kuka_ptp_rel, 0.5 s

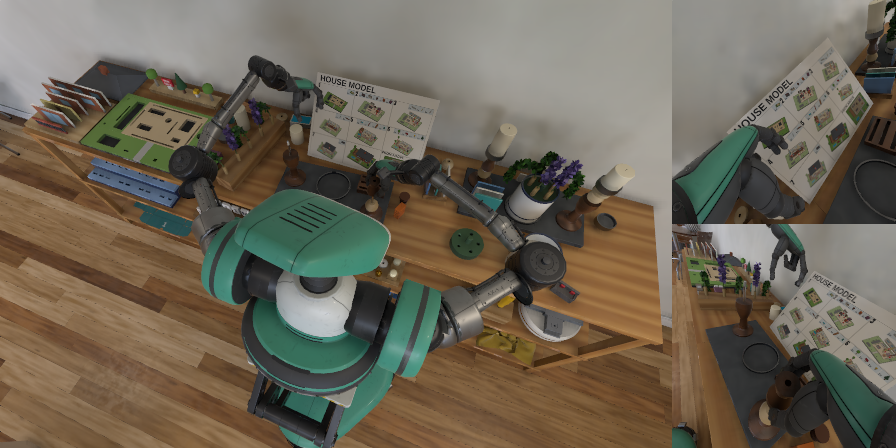R joints 109 48 -88 115 94 -53 34, 470 1 954, -22 26 -94, 76 65 0, 33, tips 15 20 124, 24 67 125, 6 68 125, -10 43 56, -22 42 51. L joints 105 56 -70 76 98 -74 -1, 633 282 1026, -7 -17 -98, -91 42 -1, 70, tips 15 -4 124, 24 -89 126, 6 -89 125, -10 -40 66, -22 -39 59. Torso joints 172. Base. Camera -132 -140 1815, 45 20 -87, 38 -93 -2

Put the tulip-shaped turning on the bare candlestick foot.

R: PTP_REL {A1 -3.43, A2 0.12, A3 -4.20, A4 0.43, A5 -5.28, A6 5.15, A7 0.38}
R: GRIP(18.3)
L: PTP_REL {A1 0.12, A2 0.03, A3 0.04, A4 0.07, A5 0.00, A6 -0.09, A7 0.06}
L: GRIP(70.3)
